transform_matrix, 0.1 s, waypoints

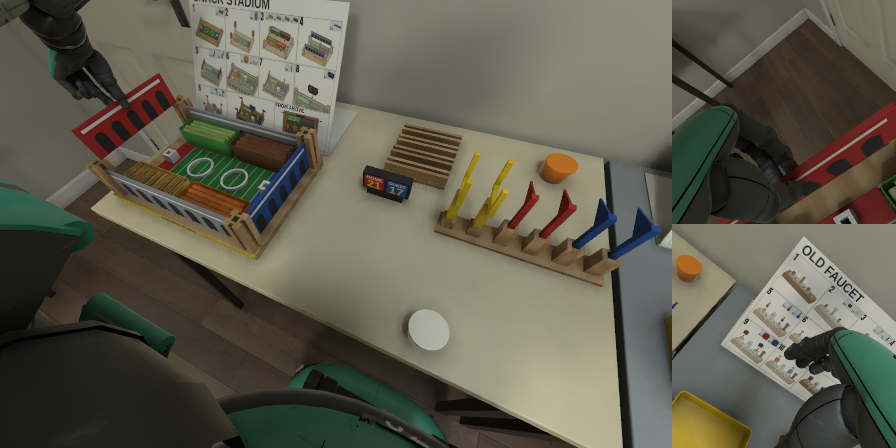R 402 -412 285, 0 0 -100, 100 2 0, 96, tips 15 -12 123, 21 106 124, 4 106 125, -13 107 122, -28 104 102. L 404 681 167, 6 -10 -99, -6 -99 10, 1, tips 15 -40 125, 21 -56 124, 4 -55 122, -10 -40 66, -21 -39 59. Base. Head 26 48. Camera 133 35 461, 48 29 -82, 43 -90 -7
right matrix: -0.018 1.000 0.001 0.402 1.000 0.018 0.003 -0.412 0.003 0.001 -1.000 0.285; gripper: 0.096; thumb: 0.015 -0.012 0.123; index: 0.021 0.106 0.124; middle: 0.004 0.106 0.125; ring: -0.013 0.107 0.122; little: -0.028 0.104 0.102
left matrix: 0.997 -0.056 0.058 0.404 -0.050 -0.994 -0.100 0.681 0.063 0.096 -0.993 0.167; gripper: 0.001; thumb: 0.015 -0.040 0.125; index: 0.021 -0.056 0.124; middle: 0.004 -0.055 0.122; ring: -0.010 -0.040 0.066; little: -0.021 -0.039 0.059
base: 0.000 0.000 0.000
head: 0.455 0.837

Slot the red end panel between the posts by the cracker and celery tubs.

right matrix: -0.018 1.000 0.001 0.402 1.000 0.018 0.003 -0.413 0.003 0.001 -1.000 0.284
left matrix: 0.997 -0.055 0.054 0.404 -0.050 -0.995 -0.092 0.681 0.059 0.089 -0.994 0.161; gripper: 0.000; thumb: 0.015 -0.052 0.120; index: 0.021 -0.051 0.122; middle: 0.004 -0.050 0.119; ring: -0.011 -0.040 0.066
